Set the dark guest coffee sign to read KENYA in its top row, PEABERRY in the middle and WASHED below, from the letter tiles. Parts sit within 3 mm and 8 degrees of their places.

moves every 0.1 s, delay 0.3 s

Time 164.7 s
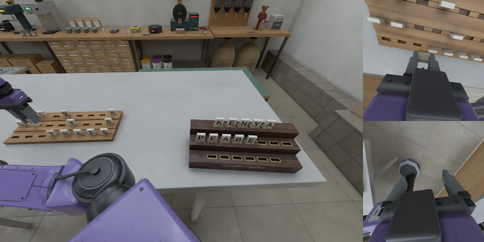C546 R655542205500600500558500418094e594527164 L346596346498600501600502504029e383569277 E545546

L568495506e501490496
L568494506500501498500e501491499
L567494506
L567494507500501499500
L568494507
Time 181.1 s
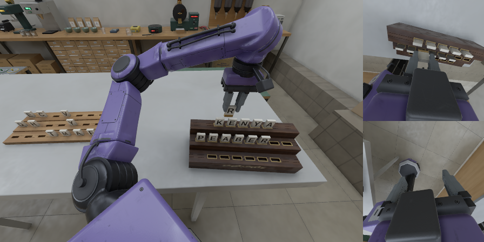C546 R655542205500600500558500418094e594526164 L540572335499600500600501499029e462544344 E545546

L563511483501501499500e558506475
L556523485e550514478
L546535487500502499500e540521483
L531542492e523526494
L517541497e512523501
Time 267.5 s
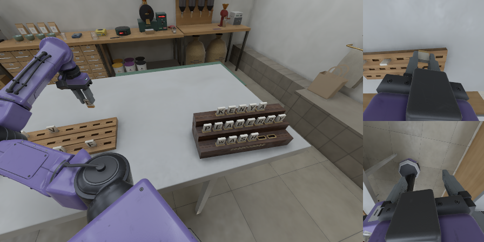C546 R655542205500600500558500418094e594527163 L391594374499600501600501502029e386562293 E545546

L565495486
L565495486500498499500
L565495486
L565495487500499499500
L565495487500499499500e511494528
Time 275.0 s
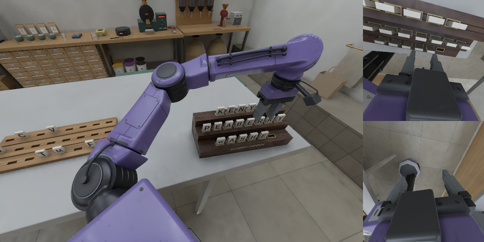C546 R655542205500600500558500418094e594527164 L568583340501600500598499518042e488547337 E545546

L437498523e441506510
L437499523e442508506
L437500523499499501500e443510502
L436501523e445513499
L436502523
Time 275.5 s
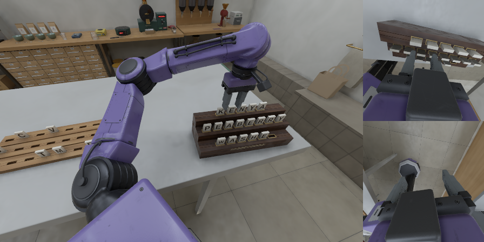C546 R655542205500600500558500418094e594527163 L540580350501600501598499519042e462548345 E545546

L436505522
L437507522500499501500
L437509521
L437511520
L436513519
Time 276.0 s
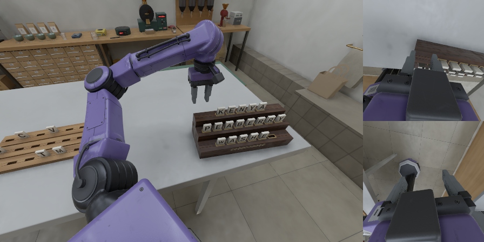C546 R655542205500600500558500418094e594527163 L512581361501600500598499520042e436553344 E545546

L436514518
L435513517500499501500
L435512515
L435511512
L435510509
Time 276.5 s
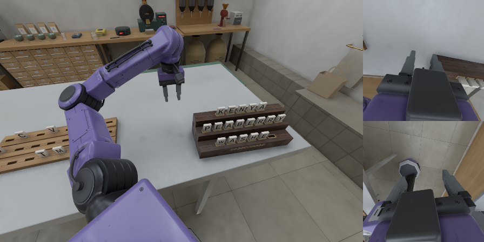C546 R655542205500600500558500418094e594527163 L483586369501600500598499521042e416564336 E545546

L434508505
L433507501500499501500
L432506495
L433506491
L434506486499499502500
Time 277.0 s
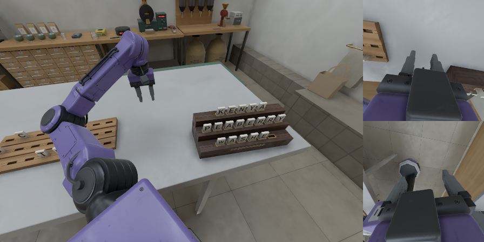C546 R655542205500600500558500418094e594527163 L454590374501600500598499521042e401576324 E545546

L434506484e477497453
L435506481e480495452
L435505480500499501500e483494451
L437504478e487495453
L437504477e491495457
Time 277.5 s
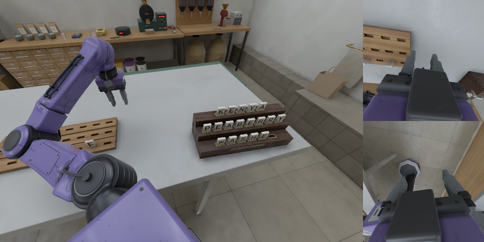C546 R655542205500600500558500418094e594527163 L424593369501600500597499523042e390577306 E545546

L438505476e493493457
L438505476500499500500e496494461
L439505475e498494464
L439504474e500499469
Re500501500 L439506473499499501500e501501475
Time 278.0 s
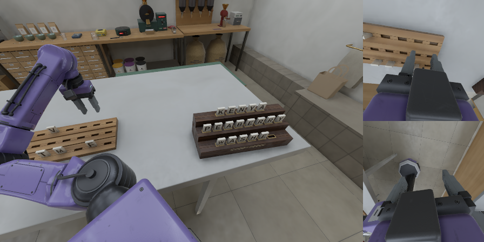C546 R655542205500600500558500418094e594526163 L396595358501600500597499523042e384575285 E545546

L439505473e501503481
L440505473500499501500
L440504474
L440505473
L439505473e500503500
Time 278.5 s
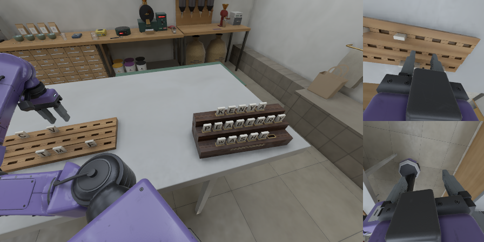C546 R655542205500600500558500418094e594527163 L368597347501600500597499525042e384575272 E545546

L439505473500499501500e499498504
L439504474e498493509
L440503475
L441503477e498492524
L448504479500499501500
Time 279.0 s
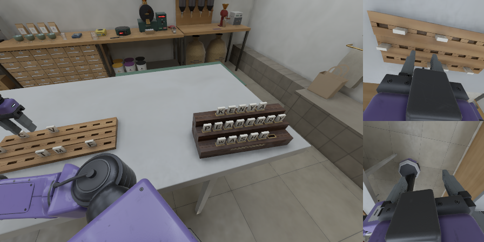C546 R655542205500600500558500418094e594527163 L340600334501600500597499526042e384577270 E545546

L456506483
L471508489
L483509494
L493506498
L497503500
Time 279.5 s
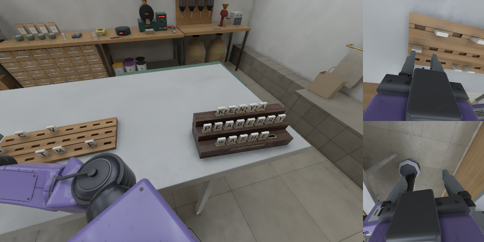C546 R655542205500600500558500418094e594527163 L317601324501600501596498527042e384572280 E545546

hold
hold
hold
hold
hold
L500510500
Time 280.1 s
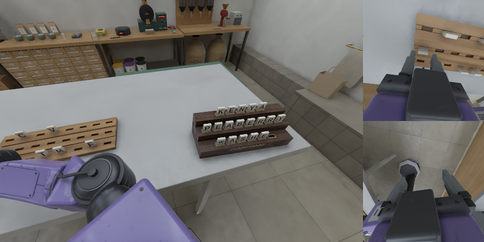C546 R655542205500600500558500418094e594527163 L313603323500600500596500527042e384572283 E545546

L500520500
L500525500
L500521499
L500514499
L500508499
L500503500
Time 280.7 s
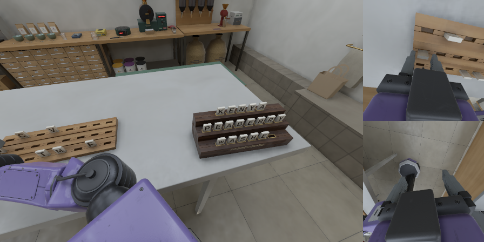C546 R655542205500600500558500418094e594527163 L313610323500600500596500527042e384575282 E545546

Le500503503
hold
L500501500499499500472
hold
L500500500500500500500
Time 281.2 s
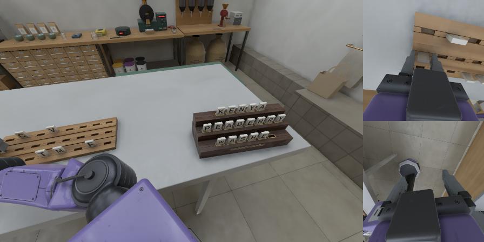C546 R655542205500600500558500418094e594527163 L313613323500600501596500527042e384577281 E545546

hold
L500499500
L500493500
L502486501
L510480504
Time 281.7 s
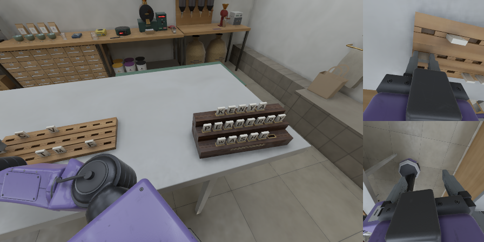C546 R655542205500600500558500418094e594527163 L313613323500600500596500527029e384578281 E545546

L521477508
L537481515
L550487520e501505472
L559494523500501499500e501504473
L561497525e502509482
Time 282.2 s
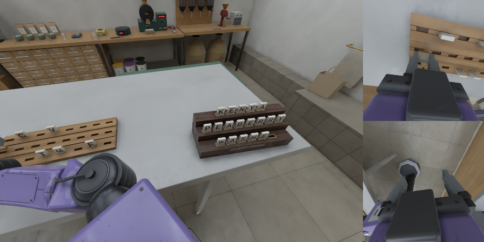C546 R655542205500600500558500418094e594527163 L318606324499600500596501527029e384576279 E545546

L562498526e502513492
L561497527e501513501
L560496527e500504503
L560495527499501499500e499494503
L561495526e498482502
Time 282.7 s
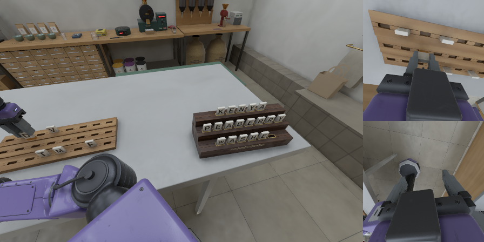C546 R655542205500600500558500418094e594527163 L344603335499600500596501526029e384580269 E545546

L561494526500501499500
L561494526
L561495527
L561495527500501499500e500485522
L561495526e500486526
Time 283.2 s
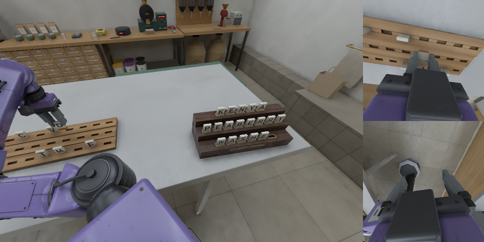C546 R655542205500600500558500418094e594527163 L370601347499600500597501525029e384577270 E545546

L562495525e501487530
L562495525e502487531
L563494524501501499500e504488535
L562494523
L562494521
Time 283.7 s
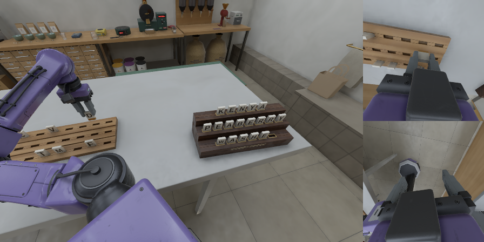C546 R655542205500600500558500418094e594526164 L398598359499600499597501525029e384569279 E545546

L563494521
L563495519
L564495517500501499500e517501546
L565494513
L565493510
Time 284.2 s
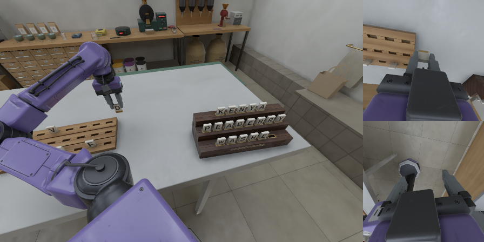C546 R655542205500600500558500418094e594527163 L426596369499600500597501524029e387563296 E545546

L565492505
L565492500
L564490496500501499500
L564489492
L563486490e545518541
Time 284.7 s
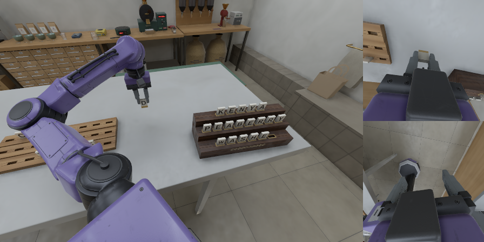C546 R655542205500600500558500418094e594527163 L455593374499600500597501523029e396563317 E545546

Re501499500 L562484488e547509537
Re500500501 L561480487501501500500e547496531
L561477486e547484526
L562475484e549476522
L560477483e545471515
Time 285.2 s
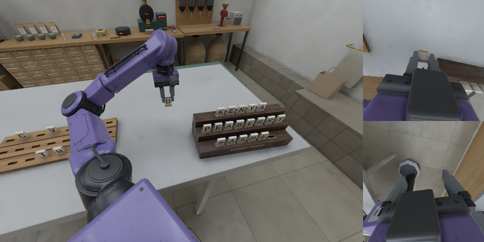C546 R655543205500600500558500418094e594527163 L483588370500600499598500522029e414570336 E545546

L560479482500500499500e544468510
L560481482e545467506
L560485481500501499500e546468502
L561489481e547468498
L562493480e548469494
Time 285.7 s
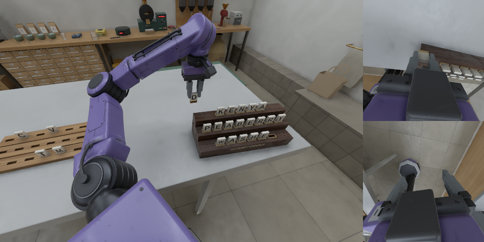C546 R655542205500600500558500418094e594527163 L511577363499600500598501521029e435559345 E545546

L563496480e550473491
L563500480500501498500e552483490
L563503480e555492489
L563507480e556499487
L563509480e557503484
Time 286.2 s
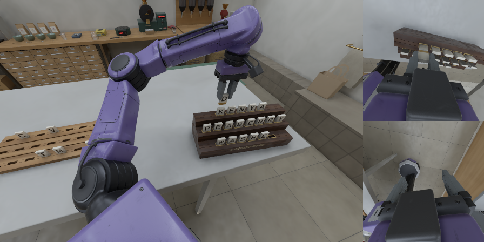C546 R655542205500600500558500418094e594527163 L539573354498600500598502521029e458544344 E545546

L562511480e558506480
L562513481e559510475
L561517482500501499500
L558523483
L549535486500501498500
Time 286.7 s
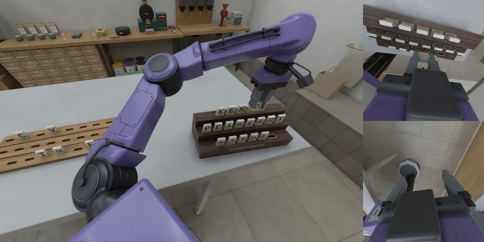C546 R655542205500600500558500418094e594527163 L567576345499600500598501520029e484542337 E545546

L537545490500501498500
L523549495
L512545498e507524503
L505534500499501499500
L501523500
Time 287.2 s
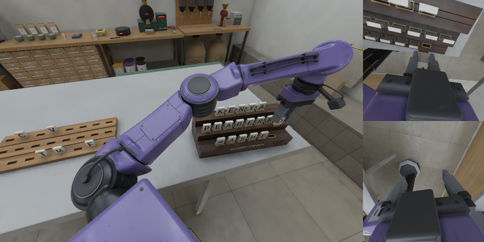C546 R655542205500600500558500418094e593527164 L589589339499600501598501519029e507549323 E545546

L500511500
hold
hold
hold
hold
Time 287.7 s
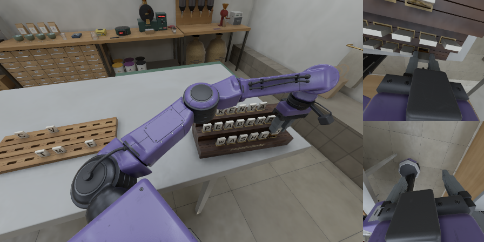C546 R655542205500600500558500418094e594527163 L591601338500600500598500518029e509555324 E545546

hold
hold
hold
hold
L500501500
L500502501
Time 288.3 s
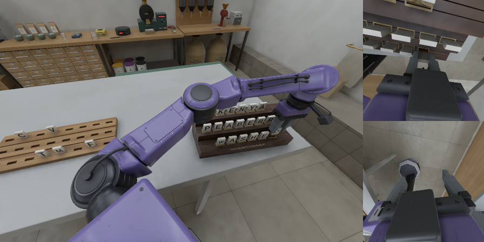C546 R655542205500600500558500418094e594527163 L591601338500600500598500518029e509556324 E545546

L500503501
L500504501
L499506500
L499506500
L499506500
L500506500
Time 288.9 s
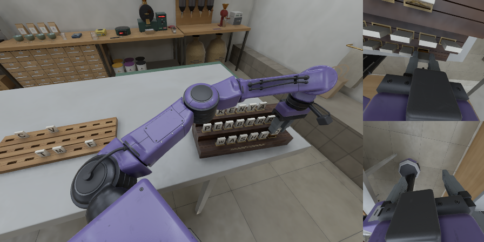C546 R655542205500600500558500418094e594527163 L591602339500600500598500518029e509556324 E545546

L500506500
L500506500
L500505500
hold
hold
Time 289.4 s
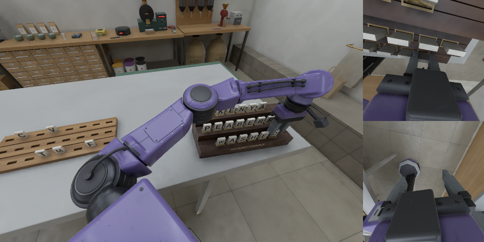C546 R655542205500600500558500418094e594527163 L591605339500600500598500518029e509557325 E545546

hold
L500500501500500500500
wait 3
L500500500500500500510
L500500500500500500507
hold
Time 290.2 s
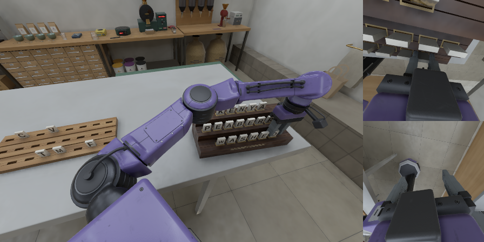C546 R655542205500600500558500418094e594527164 L591606339500600500598500518029e508557325 E545546

L500497500
L500492499
L500480498
L500469496500501500534
L502464490
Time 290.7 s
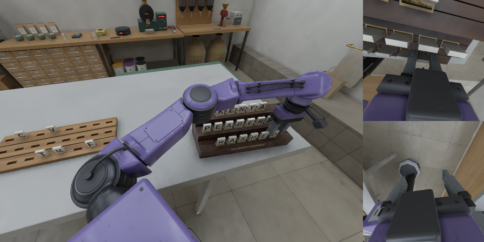C546 R655542205500600500558500418094e594527163 L591606339500600500598500518036e508557325 E545546

L504466481
L507476469
L509487461e507494488
L509498461
L508505467
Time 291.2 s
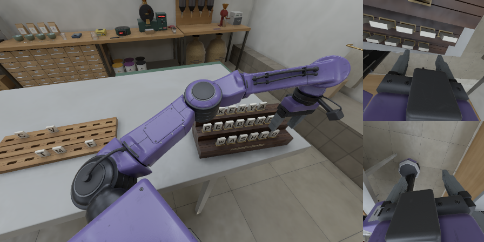C546 R655542205500600500558500418094e594527163 L592593335500600500599500517070e510551321 E545546

L505509478
L502509488
L501506495
L500503499
hold
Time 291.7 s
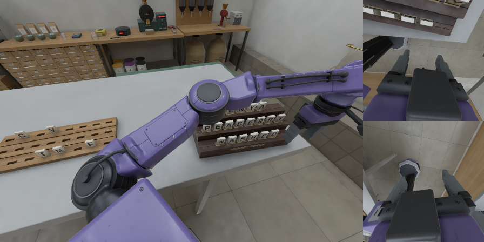C546 R655542205500600500558500418094e594527164 L596592320500600500599500517070e513550317 E545546

hold
hold
hold
hold
hold
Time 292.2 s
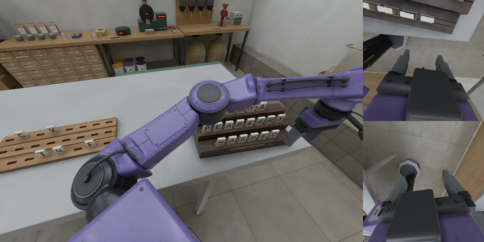C546 R655542205500600500558500418094e594527163 L596593319500600500599500517070e513550317 E545546

hold
hold
hold
hold
hold
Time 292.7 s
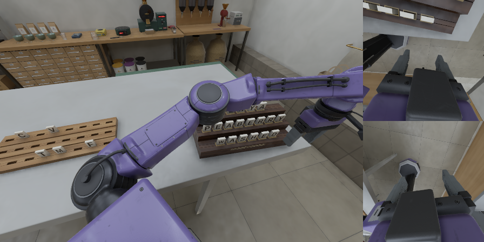C546 R655542205500600500558500418094e594527163 L596593319500600500599500517070e513550317 E545546

done
